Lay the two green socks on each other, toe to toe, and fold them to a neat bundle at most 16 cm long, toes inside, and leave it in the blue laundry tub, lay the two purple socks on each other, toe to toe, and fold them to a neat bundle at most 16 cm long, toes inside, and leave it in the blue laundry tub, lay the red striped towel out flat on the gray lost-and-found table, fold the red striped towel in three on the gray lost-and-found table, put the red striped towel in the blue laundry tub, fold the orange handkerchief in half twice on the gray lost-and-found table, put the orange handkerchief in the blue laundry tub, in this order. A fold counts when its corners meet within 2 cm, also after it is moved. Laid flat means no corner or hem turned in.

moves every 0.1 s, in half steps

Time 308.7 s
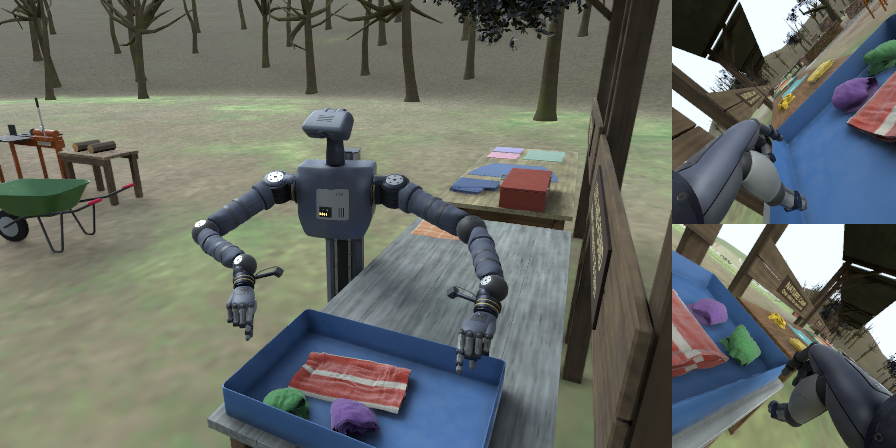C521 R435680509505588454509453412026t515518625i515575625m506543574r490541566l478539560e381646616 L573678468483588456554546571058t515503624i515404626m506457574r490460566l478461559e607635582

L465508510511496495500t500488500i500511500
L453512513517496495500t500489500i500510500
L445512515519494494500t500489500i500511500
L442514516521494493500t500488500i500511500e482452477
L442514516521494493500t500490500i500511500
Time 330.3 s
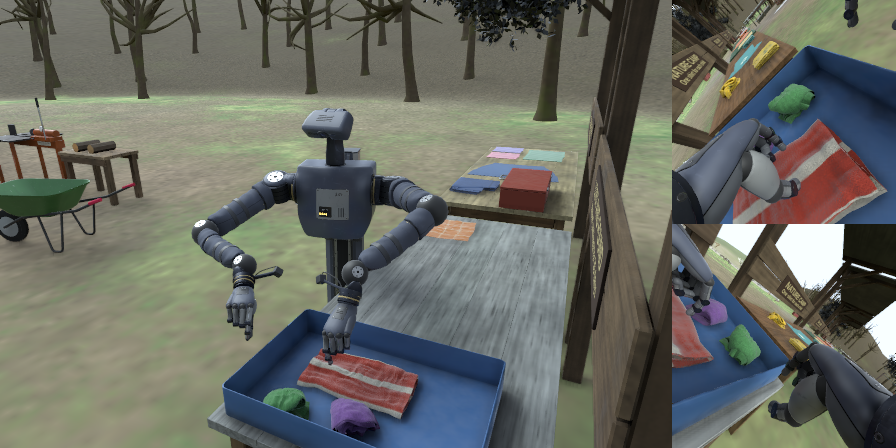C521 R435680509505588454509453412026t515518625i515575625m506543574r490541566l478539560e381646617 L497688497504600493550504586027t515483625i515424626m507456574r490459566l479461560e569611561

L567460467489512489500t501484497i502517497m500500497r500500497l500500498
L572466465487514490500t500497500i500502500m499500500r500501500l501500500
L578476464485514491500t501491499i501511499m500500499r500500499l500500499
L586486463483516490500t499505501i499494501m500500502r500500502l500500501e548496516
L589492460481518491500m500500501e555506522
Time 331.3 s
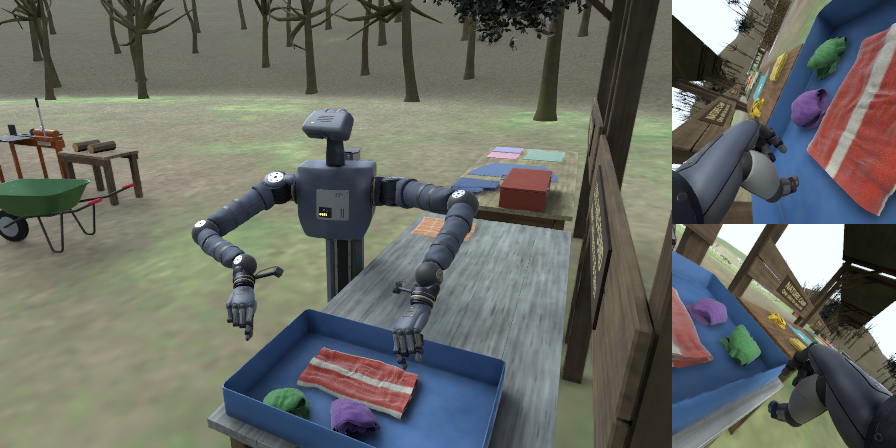C521 R435680509505588454509453412026t515518625i515575625m506543574r490541566l478539560e380646616 L545679475513590459575518563022t515479624i515427625m506456574r490460566l479461559e595610572

Re500498500 L588494461481518491500e537560521
L588496461483518492500e534580525
Re499496498 L590496462483518490500e520572517
L586494463481520491500e506558508
L582492463482518493500e491544499
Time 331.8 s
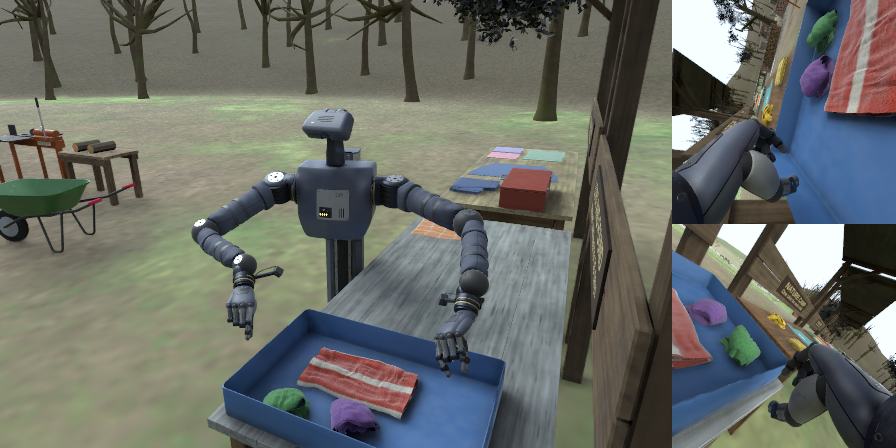C521 R435680509505588453509453412026t515518625i515575625m506543574r490541566l478539560e380645616 L569678463511581443586520547022t515479624i515427625m506456574r490460566l479461559e601627576

L564496471484514494500
L542496480489510494500
L520498491494506496500
L506498498
hold
hold
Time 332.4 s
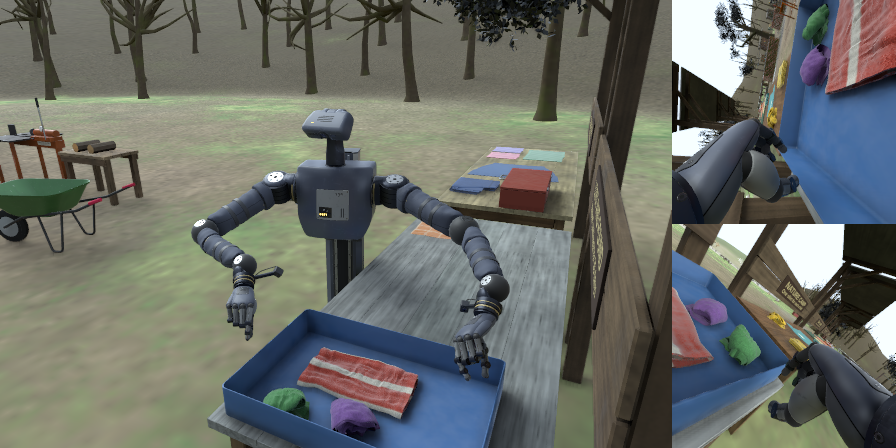C521 R435680509505588454509453412026t515518625i515575625m506543574r490541566l478539560e380645616 L577677460510577437589521540022t515479624i515427625m506456574r490460566l479461559e598633575

hold
hold
L501498497
hold
hold
L498498501
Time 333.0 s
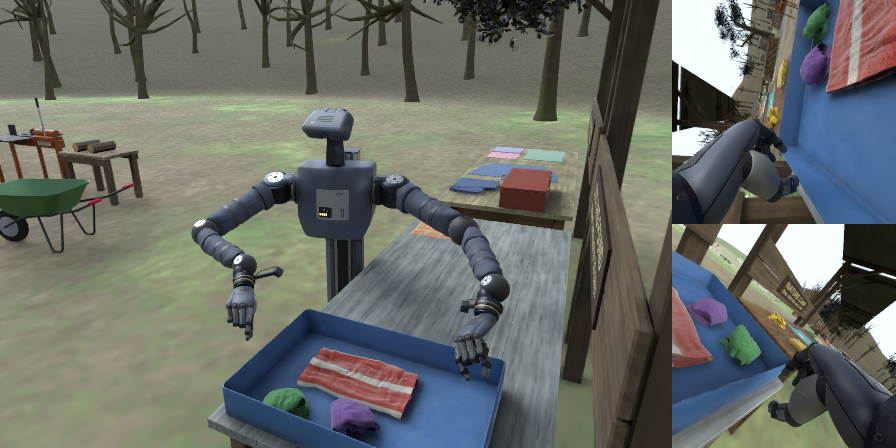C521 R435680509505588454509453412026t515518625i515575625m506543574r490541566l478539560e380645616 L577677459510577437589521540022t515479624i515427625m506456574r490460566l479461559e598633575

hold
hold
B507500496
B521500489
B536499481
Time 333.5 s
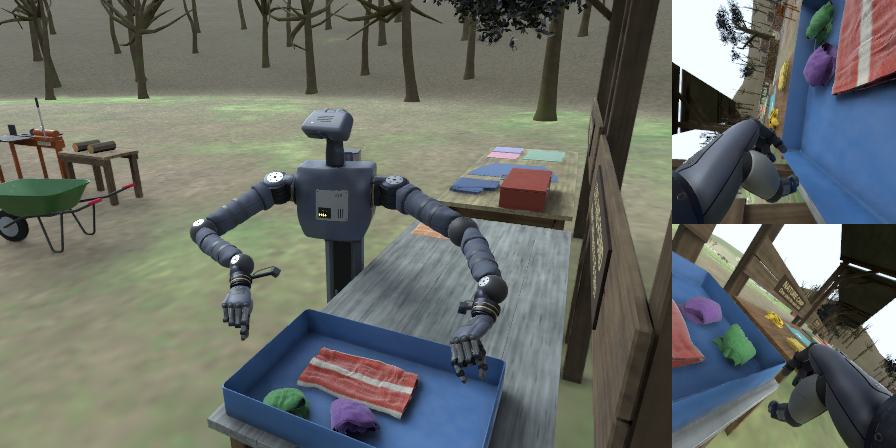C521 R431679506504588453507453412026t515518625i515575625m506543574r490541566l478539560e379645614 L572675453509577436590521538022t515479624i515427625m506456574r490460566l479461559e596632570

B544499476
B543499478
R498500501 L500500500 B534499483
B519500490
R505492511
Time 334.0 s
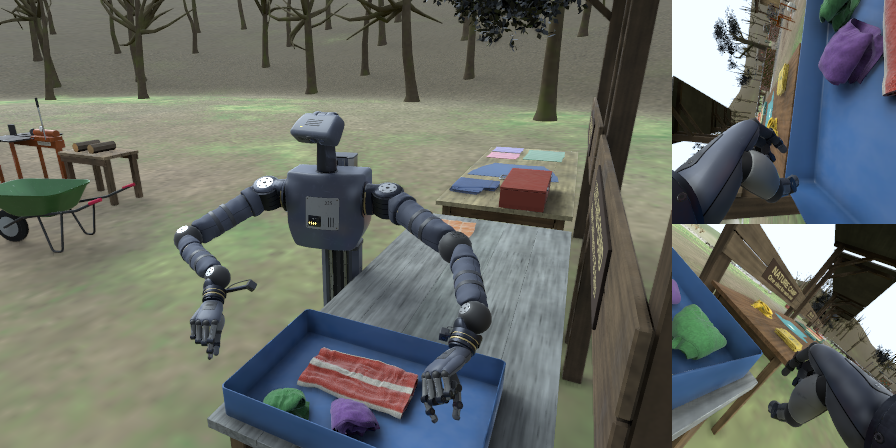C521 R415681491502589454501454411026t515518625i515575625m506543574r490541566l478539560e370645604 L552678429505578437593520532022t515479624i515427625m506456574r490460566l479461559e584632544

hold
R503492507 L503494507 B495500502
B490500505
B492500505
hold
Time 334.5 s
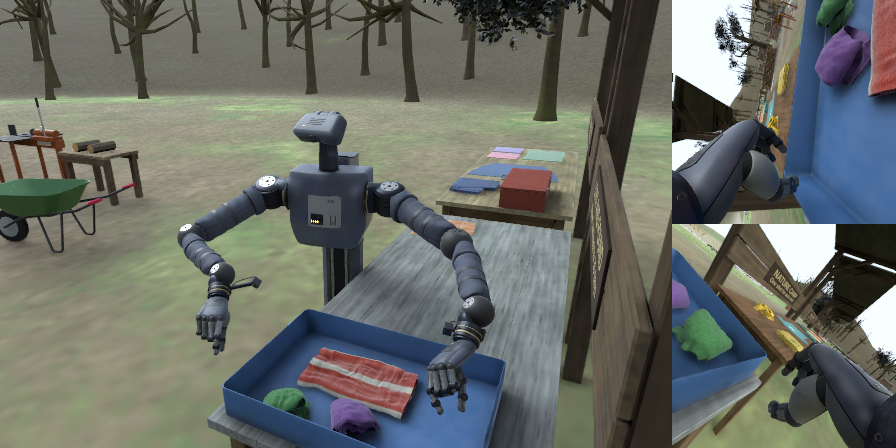C521 R418680495502588453502453412026t515518625i515575625m506543574r490541566l478539560e372645606 L556677434505577437592521533022t515479624i515427625m506456574r490460566l479461559e585633548

hold
hold
hold
hold
hold
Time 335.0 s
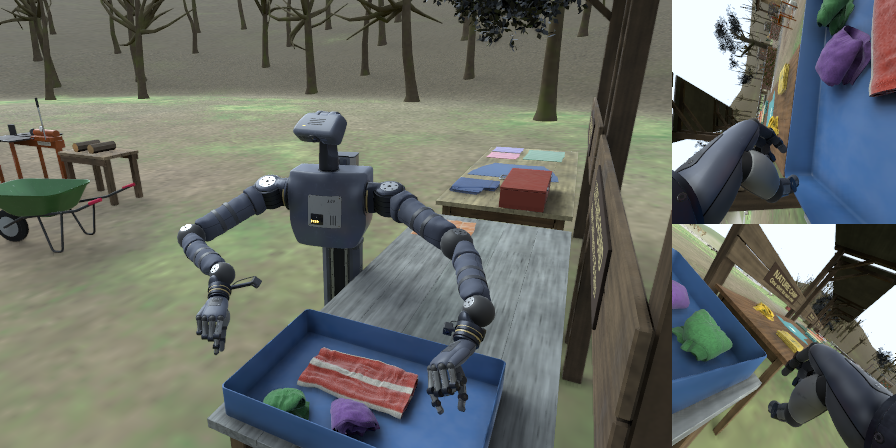C521 R418680495502588453502453412026t515518625i515575625m506543574r490541566l478539560e372645605 L556677434505577437592521533022t515479624i515427625m506456574r490460566l479461559e586633548

hold
hold
hold
hold
hold
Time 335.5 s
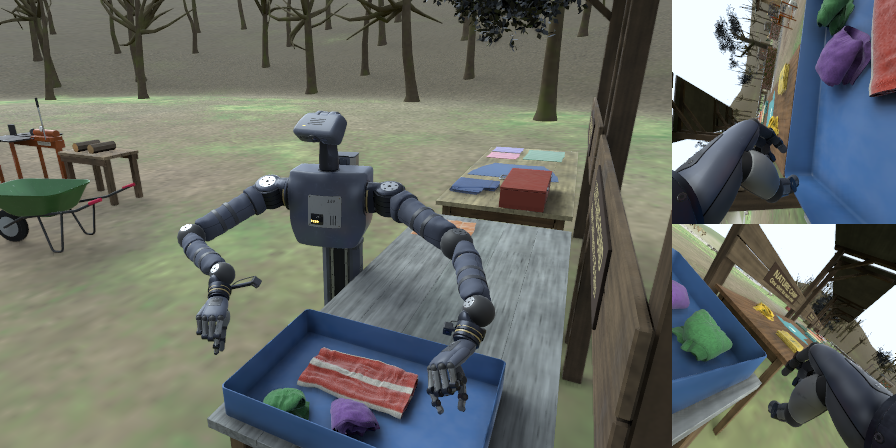C521 R418680495502588453502453412026t515518625i515575625m506543574r490541566l478539560e372645606 L556677434505577437592521533022t515479624i515427625m506456574r490460566l479461559e586633548

hold
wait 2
L495502509504504500500
L491506519508508499500
L485510530513516499500
L480512541518522501500
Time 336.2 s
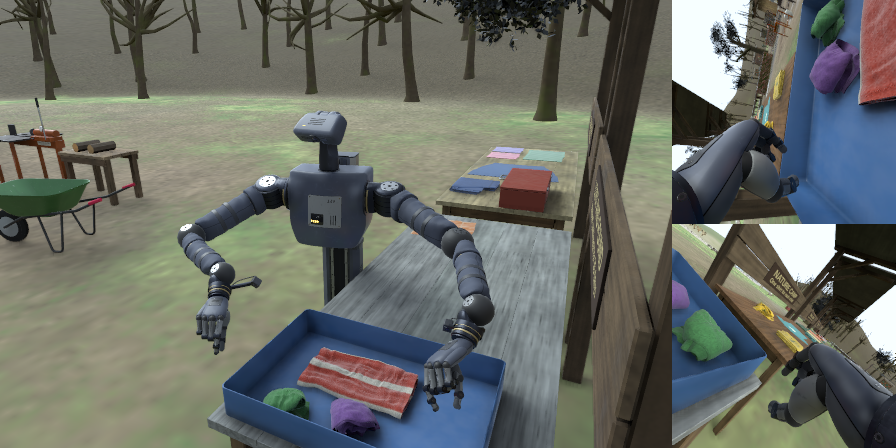C521 R418680495502588453502453412026t515518625i515575625m506543574r490541566l478539560e372645606 L554678438502581441594518528022t515479624i515427625m506456574r490460566l479461559e586632548

L477516547522524500500
L474518550523526499500
L472516551524526501500
L472516551522526501500
L474518550522526500500
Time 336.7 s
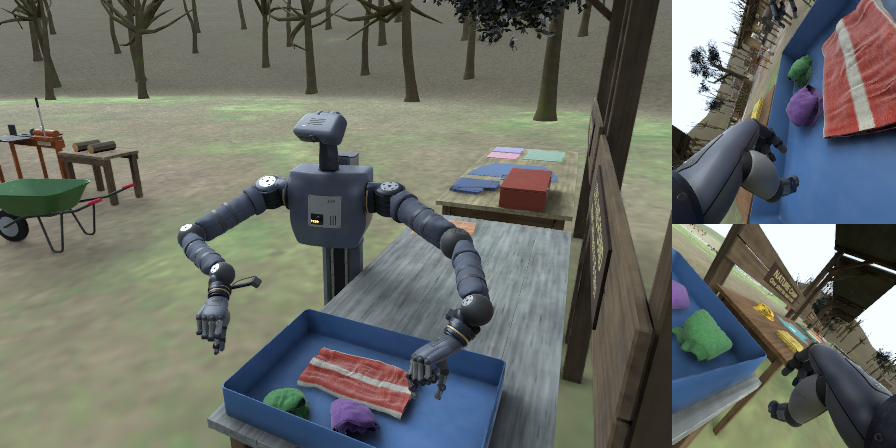C521 R418680495502588453502453412026t515518625i515575625m506543574r490541566l478539560e372645606 L547683451491590458598515510022t515479624i515427625m506456574r490460566l479461559e585632547

L475520548522524500500
L477522542517518499500
L479524537513512499500
L483528531e512506508
L486530528503502501500e518508512
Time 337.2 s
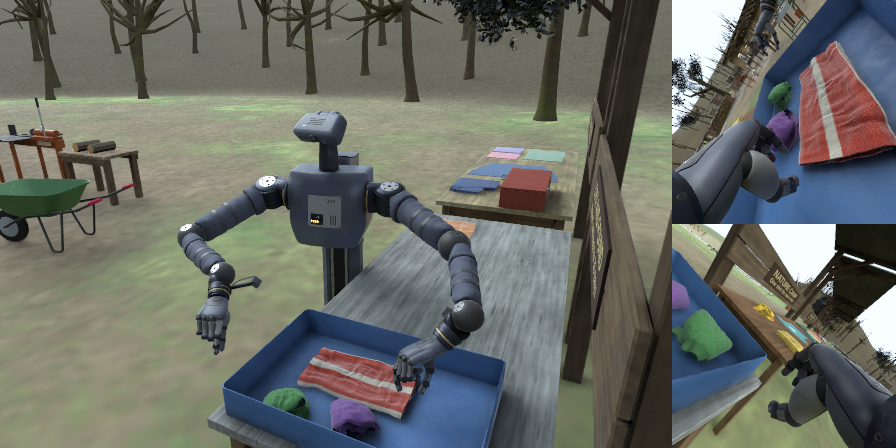C521 R418680495502588453502453412026t515518625i515575625m506543574r490541566l478539560e372645606 L540690464485596475599514495022t515479624i515427625m506456574r490460566l479461559e584634547

L489528524e519508514
L490528522
L492522517
L495512509
L498504505
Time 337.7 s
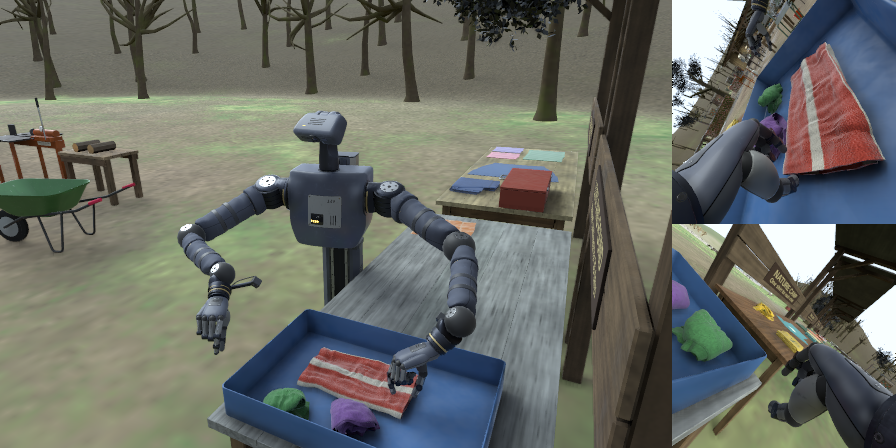C521 R418680495502588453502453412026t515518625i515575625m506543574r490541566l478539560e372645606 L537696469485596475599515495022t515479624i515427625m506456574r490460566l479461559e588636550

hold
hold
hold
L500504500
L500510500
L500514500
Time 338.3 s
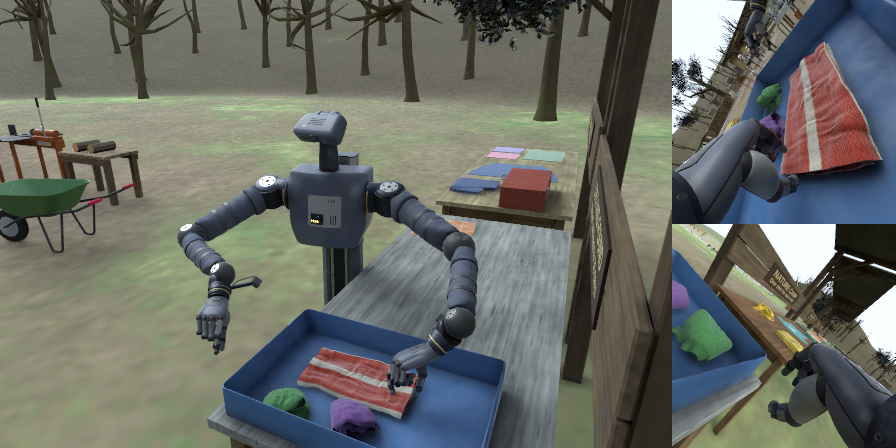C521 R418680495502588453502453412026t515518625i515575625m506543574r490541566l478539560e372645606 L537698469485596475599515495022t515479624i515427625m506456574r490460566l479461559e588637550

L499518498
L500520500
L500520500
L502516499
L500510500t500495500i500503500
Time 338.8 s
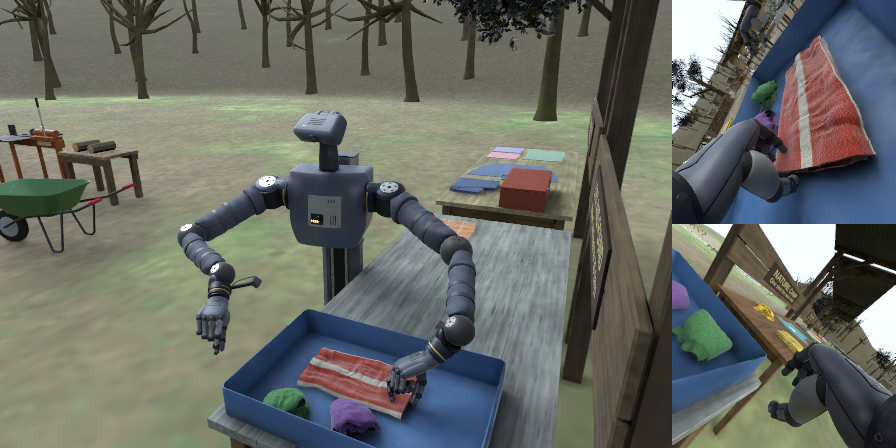C521 R418680495502588453502453412026t515518625i515575625m506543574r490541566l478539560e372645606 L537703469485596475599515495022t515479624i515427625m506456574r490460566l479461559e586639550

L496504502i500504500
L496502500t500495500i500504500
L496500500501500502500t500496500i500505500
L494500502t500496500i500505500
L494500502499500503500t500496500i500505500
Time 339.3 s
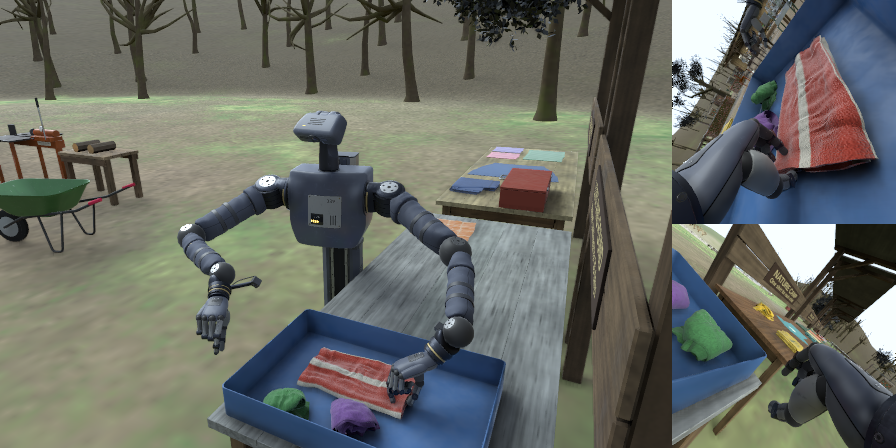C521 R418680495502588453502453412026t515518625i515575625m506543574r490541566l478539560e372645606 L536703469484596475599516495013t515473624i515432625m506456574r490460566l479461559e586640550

L496500500499500503500t500496500i500505500
L494500501t500496500i500505500
L494500501501500502500t500496500i500506500
L494500501t500496500i500506500
L494500501501500502500t500496500i501506500
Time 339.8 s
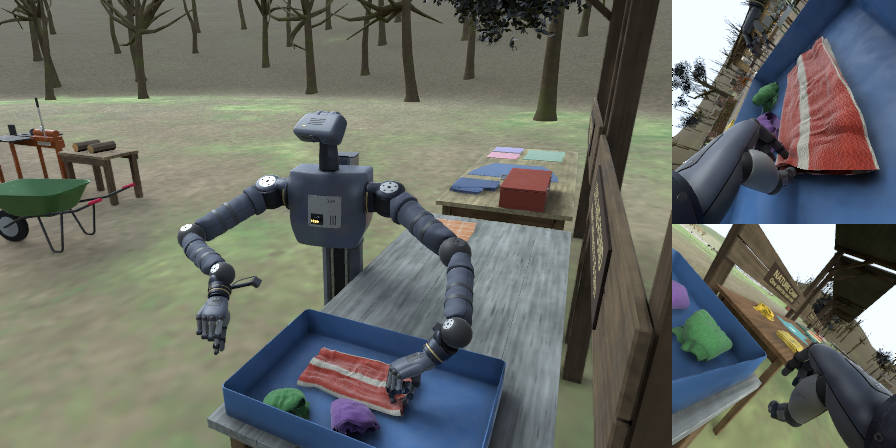C521 R418680495502588453502453412026t515518625i515575625m506543574r490541566l478539560e372645606 L534703469482595475598518495005t515468624i515439626m506456574r490460566l479461559e585641550

L496498500499500503500t500495500i501507500
L496500500t500495500i501507500
Lt501494500i501507499
L498500501t501493499i501509498
Lt501491499i501504499
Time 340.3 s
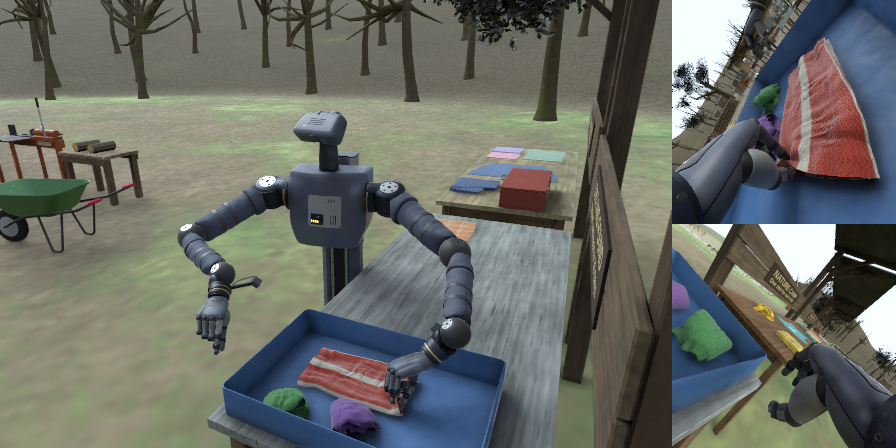C521 R418680495502588453502453412026t515518625i515575625m506543574r490541566l478539560e372645606 L533703469481595475598519495000t514466626i516445627m506456574r490460566l479461559e585641550

Lt502482494i503518494m500500499r500500498l500500499
Lt504467486i506532485m500500497r500500497l500500497
Lt506457477i509543474l501500497
L502498499m500500497r500500497
L502494499m500500497r500500497l501499498
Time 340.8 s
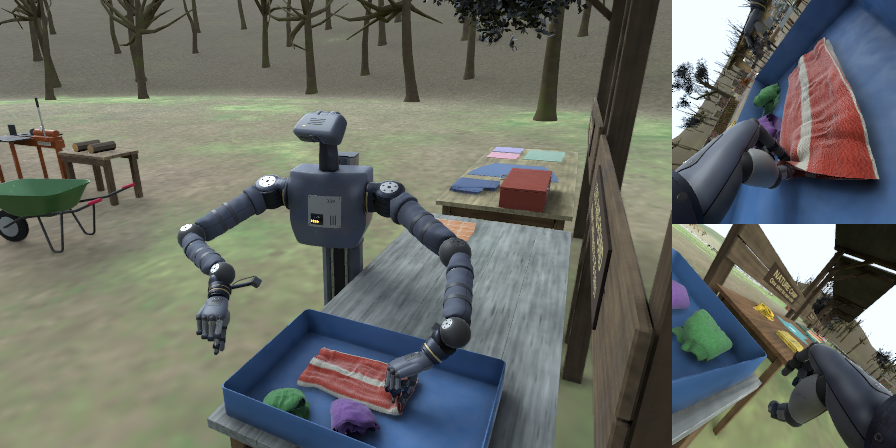C521 R418680495502588453502453412026t515518625i515575625m506543574r490541566l478539560e372645606 L533703469481595475598519495000t514464626i516447626m506456571r490460564l479461557e585641550

L502490499t506458477m500500497l501499498
L502486499m500500497r500500497l500500498
L502488499m500500497l500500498
L502492499m500500497r500500497l500500498
Lt506458477m500500497l500499498
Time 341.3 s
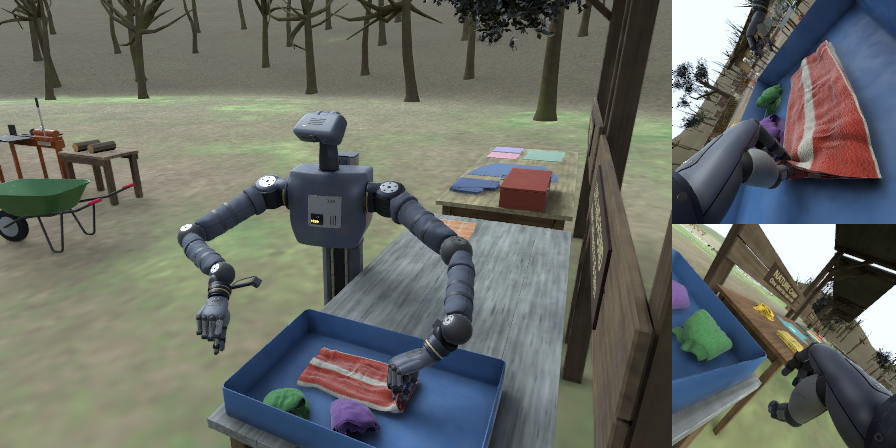C521 R418680495502588453502453412026t515518625i515575625m506543574r490541566l478539560e372645606 L534700469481595475598519495000t514464625i516447626m506456567r491460560l479460554e586640550

L500498500m500500497r499499498l500499498
L500498500m500499498r499499498
Lm500499498l500499499
Lr500499499
L498500496r500498499
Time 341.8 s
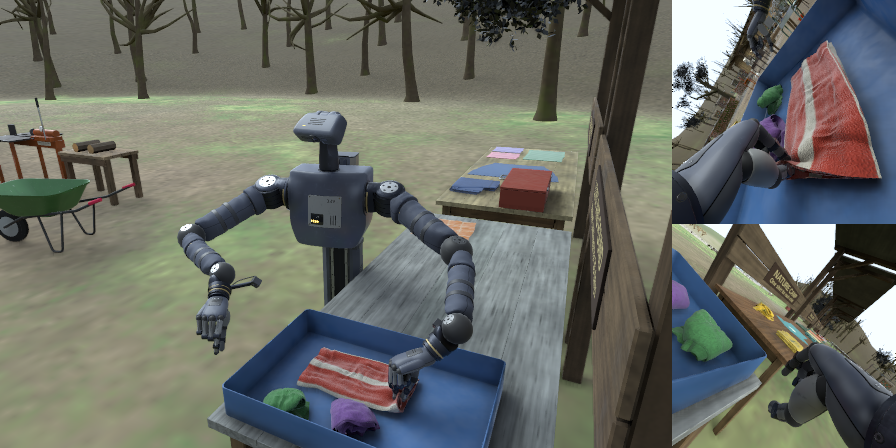C521 R418680495502588453502453412026t515518625i515575625m506543574r490541566l478539560e372645606 L534700469481595475598519495000t514464625i516447626m506455563r490459557l478458551e586639550

L495500493
L493500490
L493500488
L493498488
L493498488
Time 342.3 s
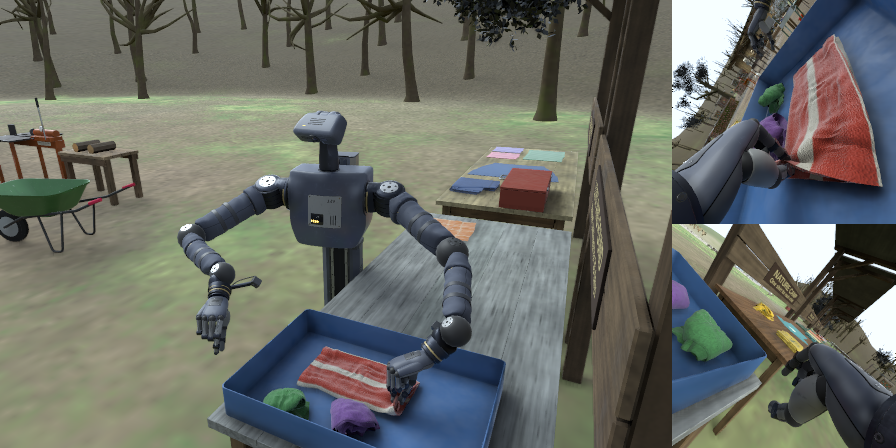C521 R418680495502588453502453412026t515518625i515575625m506543574r490541566l478539560e372645606 L532700466481595475598519495000t514464625i516447626m506455563r490457556l478458551e582640548

L495502487
L493504488
L494504492
L495504493
hold
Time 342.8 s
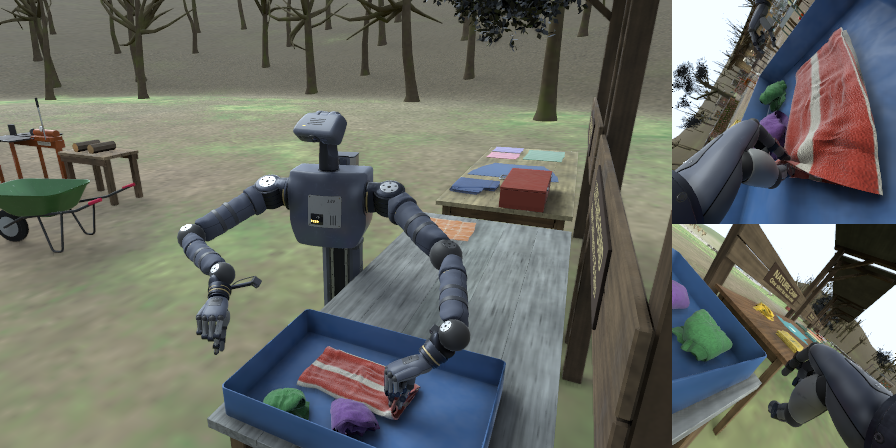C521 R418680495502588453502453412026t515518625i515575625m506543574r490541566l478539560e372645606 L531701463481595475598519495000t514463625i516447626m506455563r490457556l478458551e577641545

hold
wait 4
L501500502
hold
hold
hold
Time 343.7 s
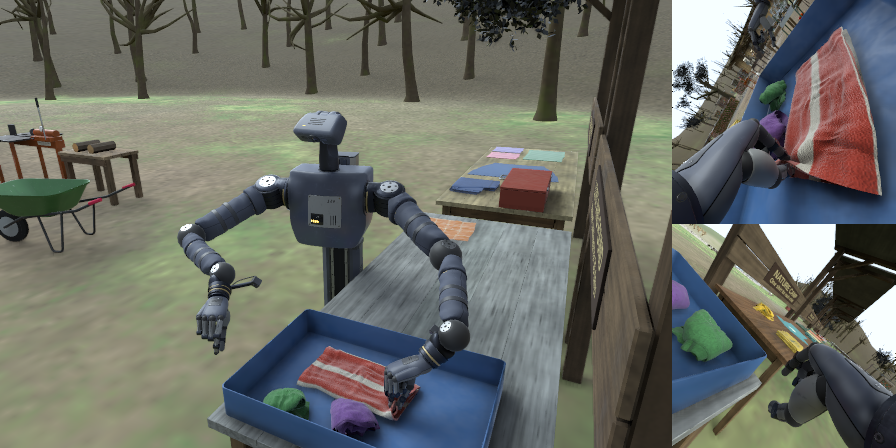C521 R418680495502588453502453412026t515518625i515575625m506543574r490541566l478539560e372645606 L531701463481595475598519495000t514463625i516446626m506455563r490457556l478458551e577641546

R511492500500498500500t500509500i500492500 L501500502
R526484500498494501500t500512500i500488500 L502500506
R546474500496488500500t500512500i500488500 L505500511
R563464499496484500500t501509498i501491498m500500499r500500499l501500499 L508498514e522492506
R575464497496484500500t500502500i500497500m499500500r500499500l501500500 L508498514
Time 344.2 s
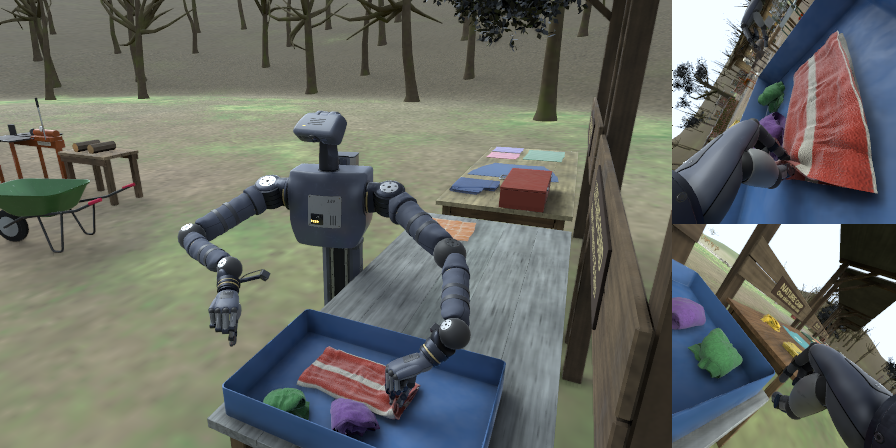C521 R428675494506587451509451413007t515531624i515562625m506543574r490541566l479539560e373644603 L532701466481595475598519495000t514463625i516446626m506455563r490457556l478458551e581640547

R582472493496484500500t500507498i501492498m500500499l500500499 L508498514501500502500
R590486488495484498500t501518493i503481493m500500497r500500498l500500498e535502459 L509500516
R598494484495484498500t500502499i500498499m500500501r500501500l500499500 L511498515
R601500483495484498500t500493502i499508503r500500501l500500501 L509496516
R603506482495486498500m500500502 L508498514
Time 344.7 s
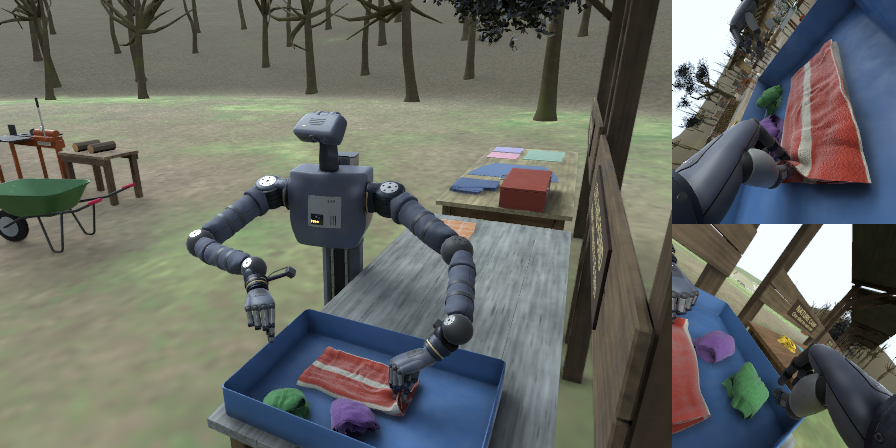C521 R457671490515585449523447418001t515535623i516558625m506543575r490540566l479539559e384646592 L534700470480595475598519495000t514463625i516446626m506455563r490457556l478458551e587639550

R603506482495486498500t500495502e562514456 L505500511
R602504480495486498500e563510460 L503500507
R601504481493486499500e567514463
R599508482493486499500e568514467
R591516479495490498500e571516472
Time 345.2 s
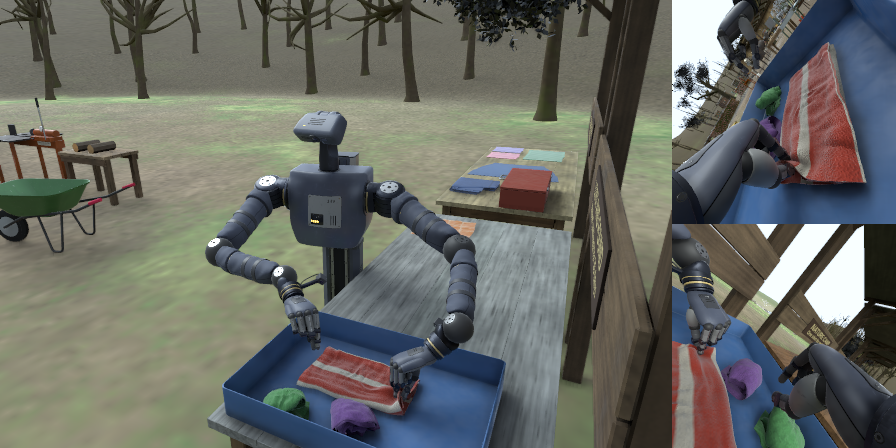C521 R485673485523582447532442425005t515532624i516561626m506543575r490540566l478539560e402649581 L535700471480595475598519495000t514463625i516446626m506455563r490457556l478458551e589639551

R581524476497492499500
R570534475
R560540472
R557544471e576516489
R555544472e573502488
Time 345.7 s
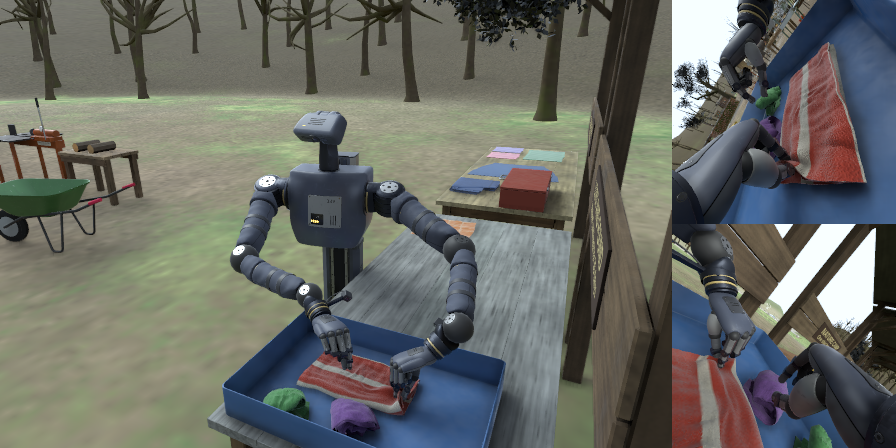C521 R503684477525581447534442426005t515532624i516561626m506543575r490540566l478539560e423653576 L535700471480595475598519495000t514463625i516446626m506455563r490457556l478458551e589639551

R546542476e564492488
R535538481e558496493
R524534485e549508503 L500498500
R514530492499500498500e535514507
R507520497
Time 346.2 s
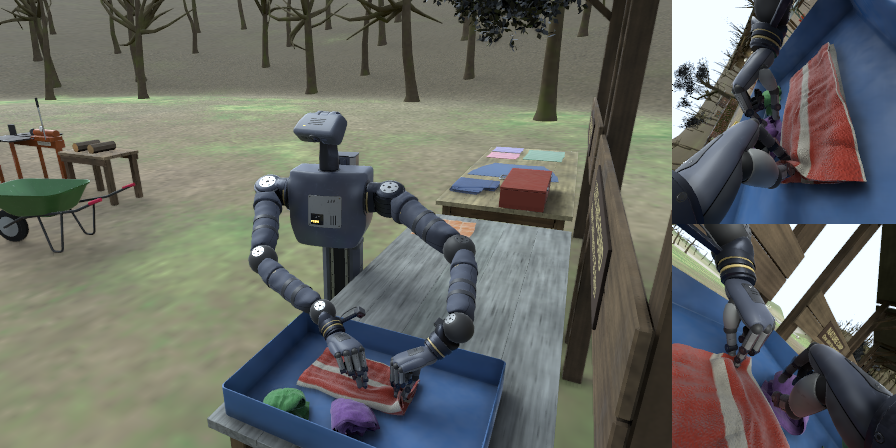C521 R511694473525581447534441426005t515532624i516561626m506543575r490540566l478539560e438654575 L535700471480595475598519495000t514463625i516446626m506455563r490457556l478458551e589639551

R504514498
hold
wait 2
R500500500
hold
R500500500
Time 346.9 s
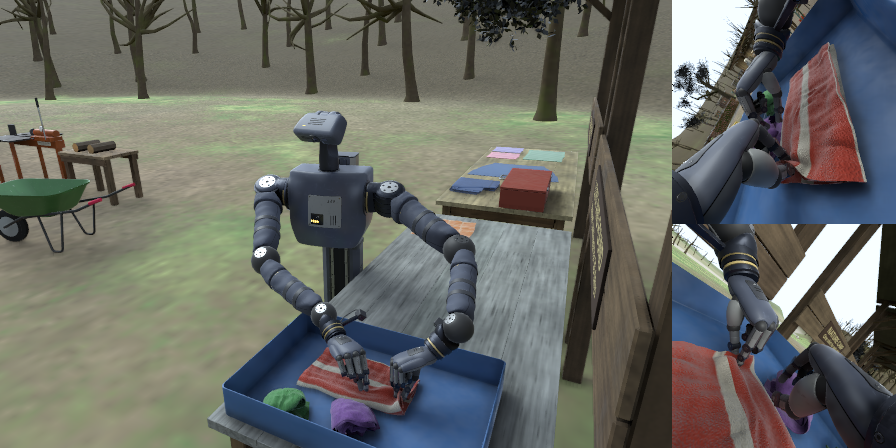C521 R512695473525581447534441427005t515532624i516561626m506543575r490540566l478539560e440655575 L535700471480595475598519495000t514463625i516446626m506455563r490457556l478458551e589639551

R497502497
R493506494
R489510489497500499500
R487514486
R489520489
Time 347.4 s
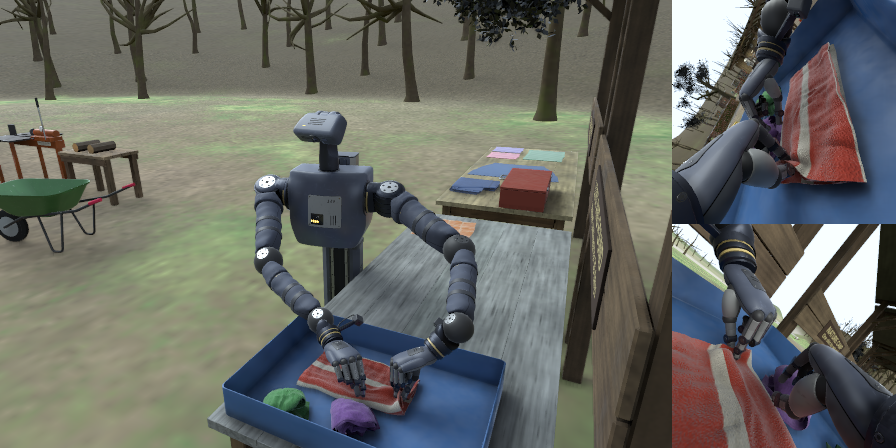C521 R509698470525580446534440427005t515532624i516561626m506543575r490540566l478539560e442656576 L535700471480595475598519495000t514463625i516446626m506455563r490457556l478458551e589639551

R493520494497500499500
R497518497
R500514500e509500501
R500506500e503494497 L499500498
Re502498499 L497500493
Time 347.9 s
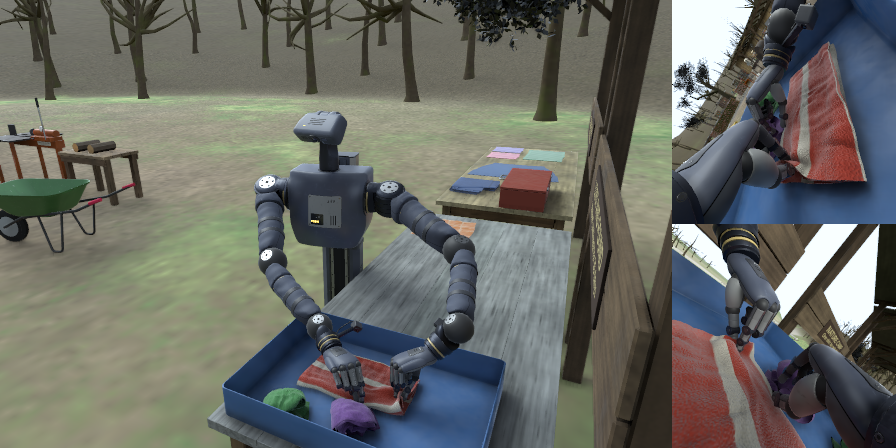C521 R509701469526580445534439428005t515532624i516561626m506543575r490540566l478539560e445657577 L535700471480595475598519495000t514463625i516446626m506455563r490457556l478458551e588639551

L493500488
L492500486
L494500485
L491500484
L493500483
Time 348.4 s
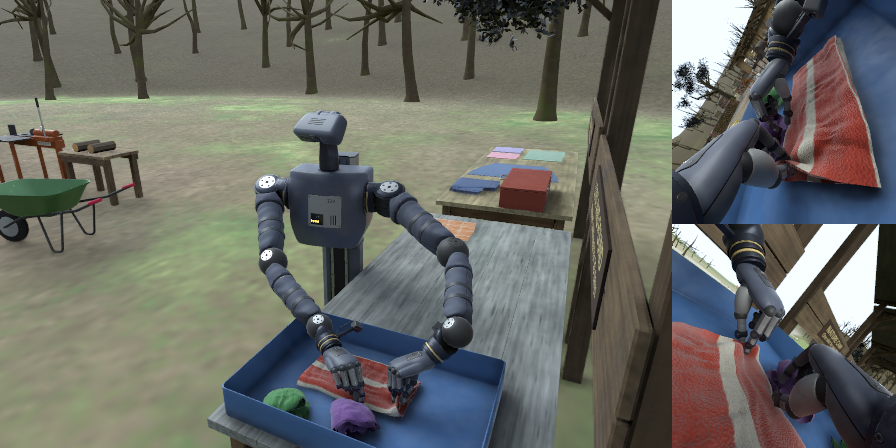C521 R509701469526580445534440428005t515532624i516561626m506543575r490540566l478539560e445657577 L533700467480595475598520495000t514463625i516446626m506455563r490457556l478458551e583640548

L492500486
L495500487
L496500491
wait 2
L500500500
hold
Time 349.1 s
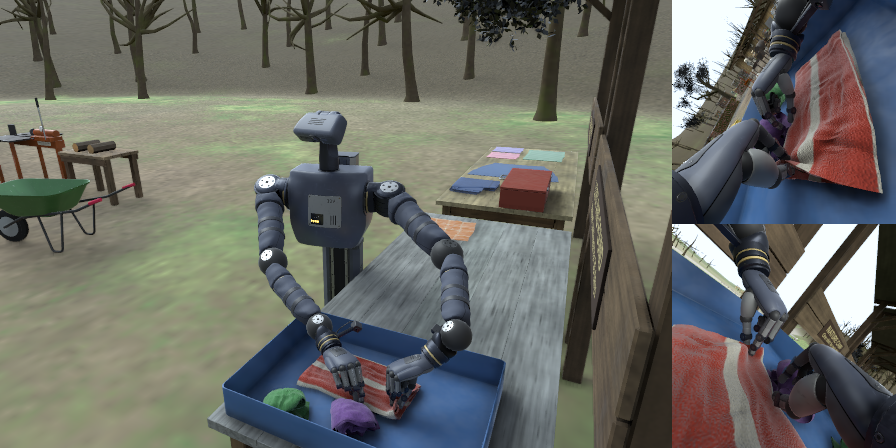C521 R509701469526580445534440428005t515532624i516561626m506543575r490540566l478539560e445657577 L532701464480595475598519495000t514463625i516446626m506455563r490457556l478458551e578640546

hold
R501494502 L502500506497496499500
R502490504 L505500511497492499500
R502484506 L510498518496486500500
R504480505 L509496522494482501500
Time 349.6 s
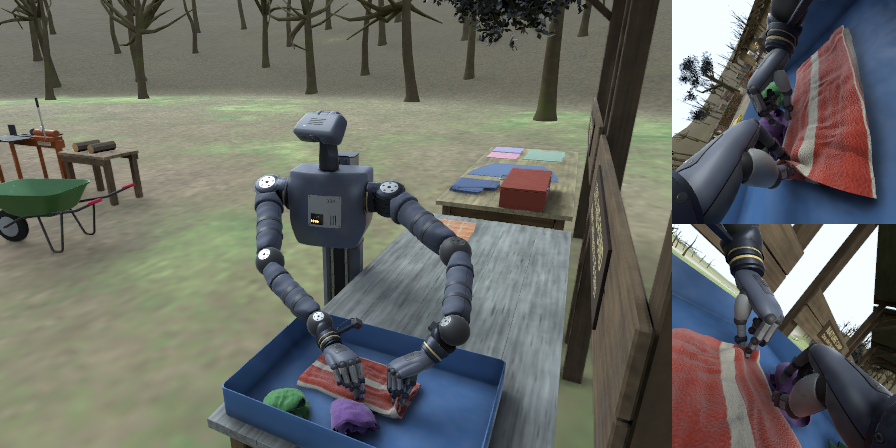C521 R509699470526580445534439428005t515532624i516561626m506543575r490540566l478539560e443656576 L533700466483594471598519502000t514463625i516446626m506455563r490457556l478458551e585640550

R502478506 L511498526494482501500
R503478507 L511498526496482500500
R501484506 L509498520496484500500
R499490503 L505498513496490500500
R500494500 L503500507498496501500e511490506
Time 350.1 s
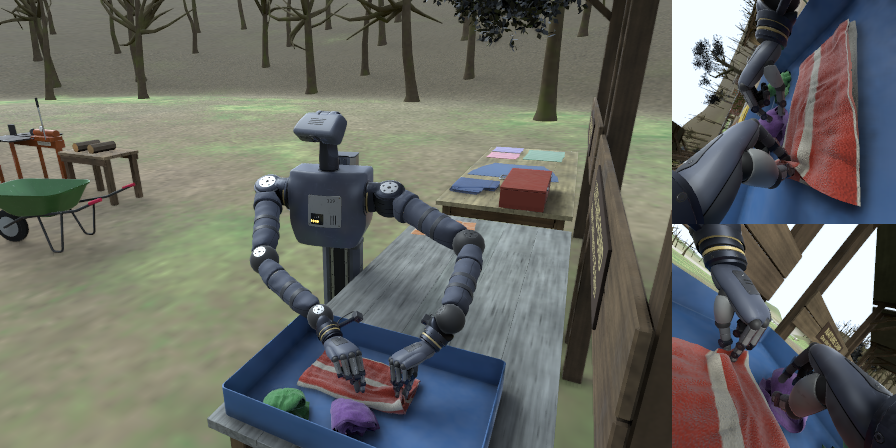C521 R509695471526580445533440428005t515532624i516561626m506543575r490540566l478539560e439654575 L536700471487593465597519514000t514463625i516447626m506455563r490457556l478458551e597638558

hold
hold
hold
R498498501 L496498500 B500500501
R494500501500502500500 L493498499 B500500503
R491500499 L490500498 B500500507
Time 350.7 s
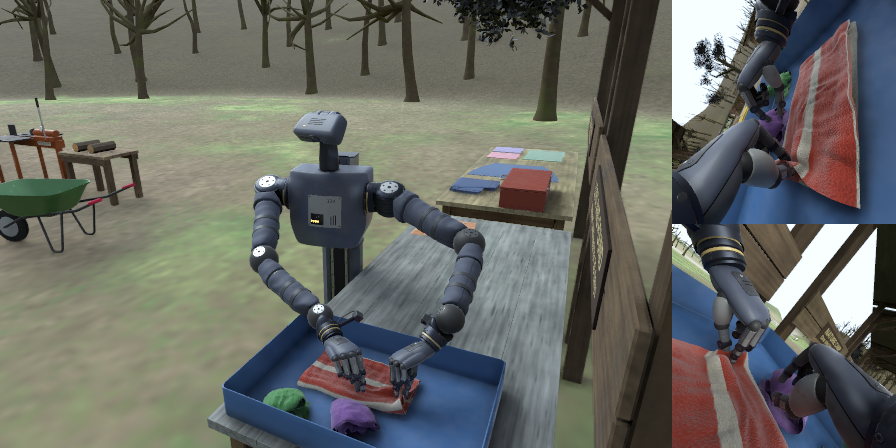C521 R509694471526580445533439428005t515532624i516561626m506543575r490540566l478539560e438654575 L536700472487593465597519515000t514463625i516447626m506455563r490457556l478458551e598637558

R489500500 L488500498500502500500 B500500511
R484500498500502500500 L486500497 B500500514
R478500499500504500500 L478498494500504500500 B500500516
R469500498500506500500 L469498494500506500500 B500500518
R462500497500506500500 L462500492500506500500 B500500519
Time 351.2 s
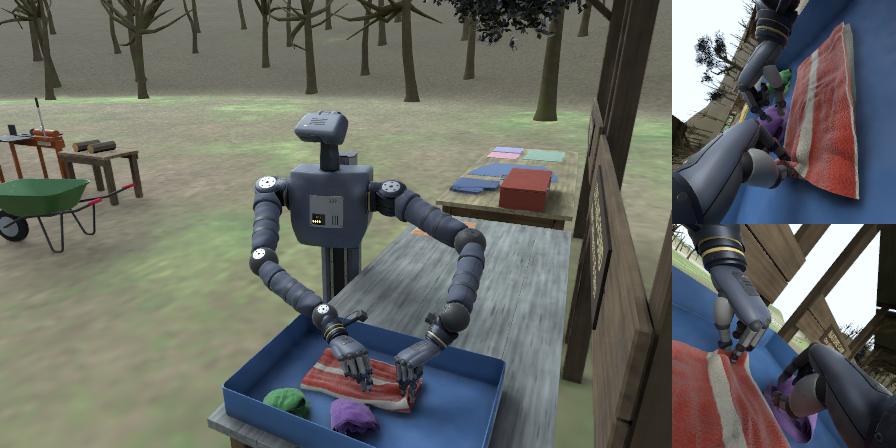C521 R514694471527580446535440428005t515532624i516561626m506543575r490540566l478539560e438655572 L540700473488593465597519517000t514463625i516447626m506455563r490457556l478458551e599637560

R457500496500506500500 L457500490500506500500 B500500521
R455500497500508500500 L454500489500508500500 B500500522
R454500498500508500500 L454500489500508500500 B500500522
R450500495500508500500 L451500488500508500500i509541474 B500500521
R448500496500508500500 L450500489499508498500 B500500520
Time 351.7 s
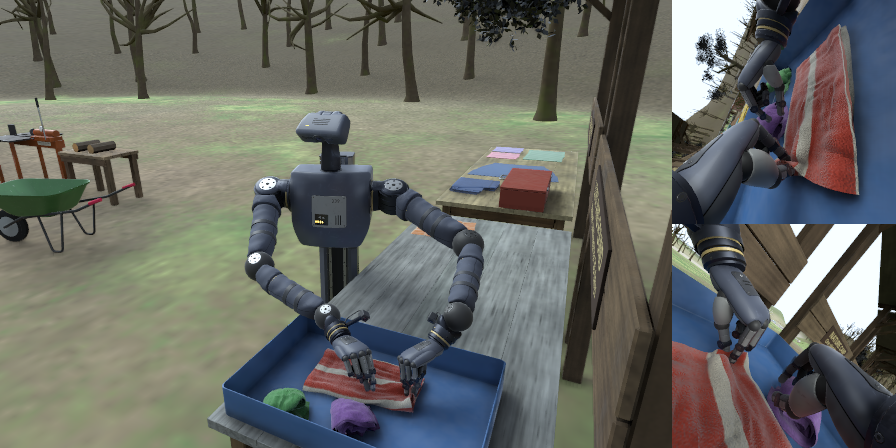C521 R516694472527580446536439429005t515532624i516561626m506543575r490540566l478539560e435657568 L542700473488593465596519518000t514463625i516447626m506455563r490457556l478458551e598640563

R450500495500508500500e461498501 L450498489499508498500e467498475 B500500518
R453500496500508500500 L451498488500508500500e468494477 B500500516
R457498496500508500500 L457500490500506500500 B500500514
R462500497500506500500 L462500492500506500500 B500500511
R466500497500504500500 L468500492500506500500 B500500508
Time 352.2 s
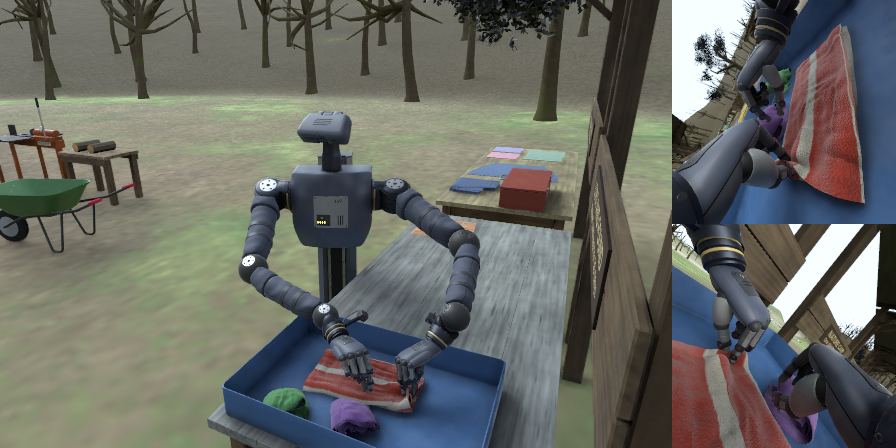C521 R514694471527580446535439428005t515532624i516561626m506543575r490540566l478539560e431658565 L540700473488593465597519517000t514463625i516447626m506455563r490457556l478458551e595640562

R473500498500504500500 L472500495 B500500505
R480500498500504500500 L479500496500502500500
R484500498 L483500496
R487500499500502500500 L488500497498502501500
L491498499
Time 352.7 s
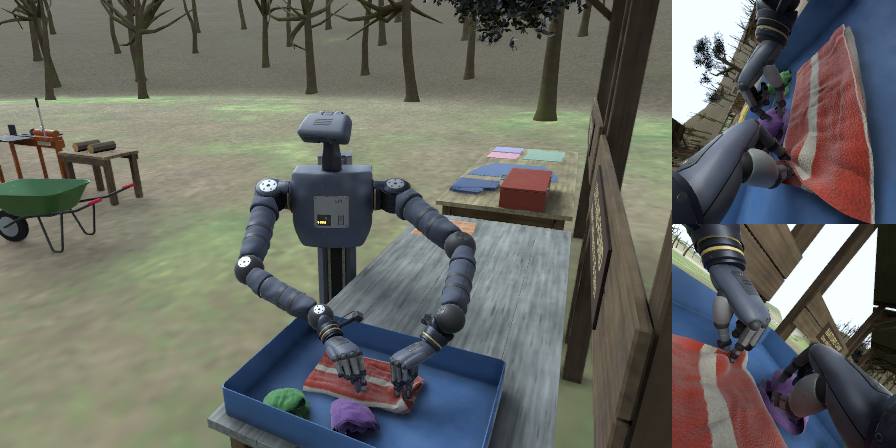C521 R510694471526580445533440428005t515532624i516561626m506543575r490540566l478539560e428658565 L536700472487593465597519515000t514463625i516447626m506455563r490457556l478458551e592640561

R496498502 L496500500500502500500
hold
hold
hold
R507502497
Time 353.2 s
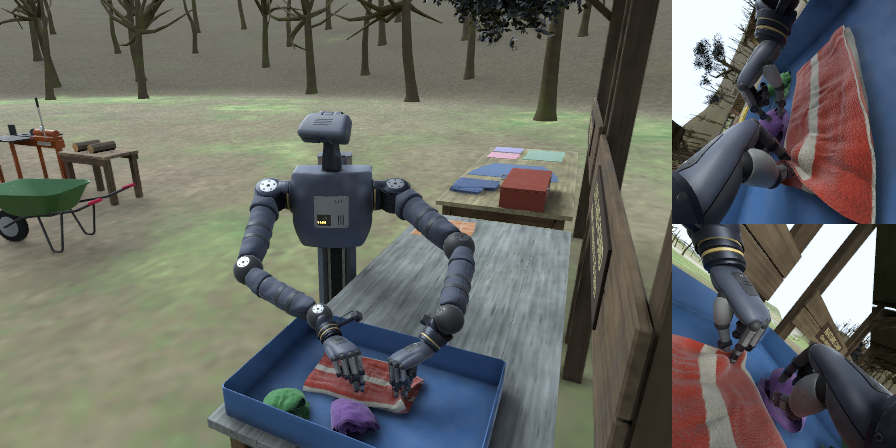C521 R509694471525580445533440428005t515532624i516561626m506543575r490540566l478539560e427658566 L535700471487593465597519515000t514463625i516447626m506455563r490457556l478458551e591641561

R515504494
R523504488497498499500
R528506484497496499500
R532508484497496499500
R530506483497498499500
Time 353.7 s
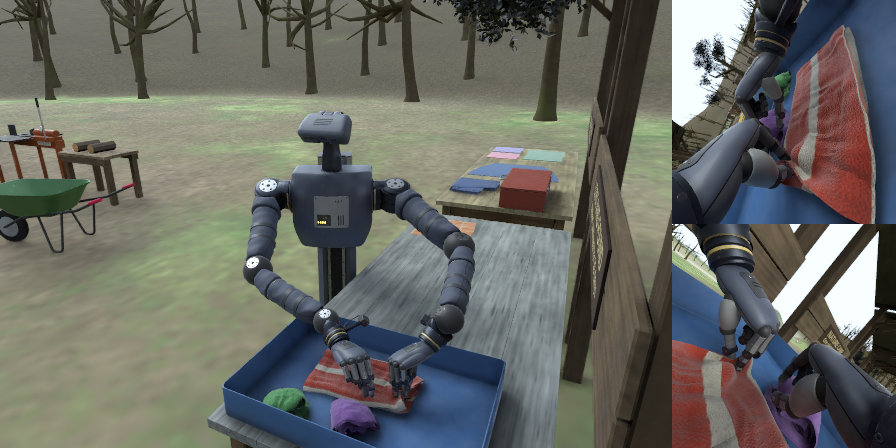C521 R515696467527579444535438429005t515532624i516561626m506543575r490540566l478539560e436659565 L535700471487593465597519515000t514463625i516447626m506455563r490457556l478458551e591641561

R527510486497498499500
R521512489497498499500e538498501
R515516494e530498500
R509518496e523502503
R504518498e517504504
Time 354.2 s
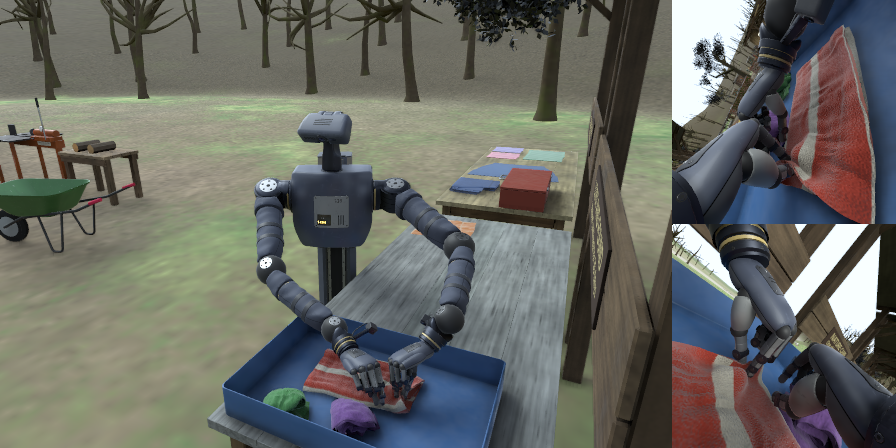C521 R521700465528578444535437431005t515532624i516561626m506543575r490540566l478539560e446659566 L535700471487593465597519515000t514463625i516447626m506455563r490457556l478458551e591641561

R504510498e512500502
R502504499 L498498496
L497498493
L495498489
L495500487
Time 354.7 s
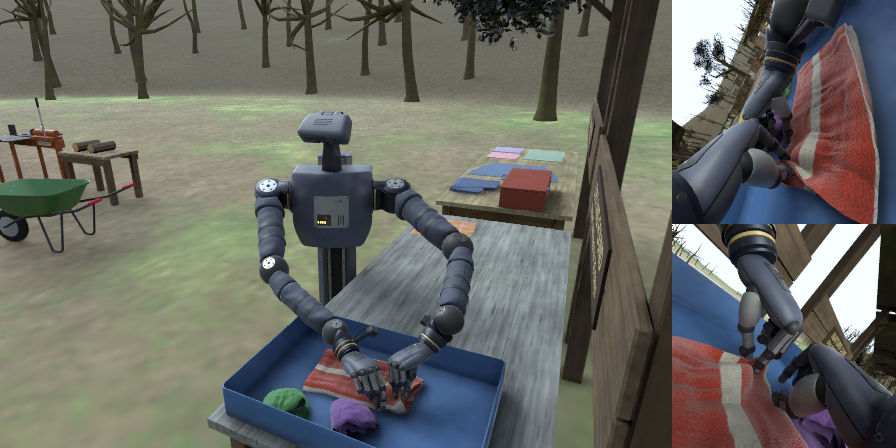C521 R521701465528578444535437431005t515532624i516561626m506543575r490540566l478539560e447659566 L535700470487593465597519515000t514463625i516447626m506455563r490457556l478458551e589641560

L495500487
L496498486
L495498487
L495500487
L495500489
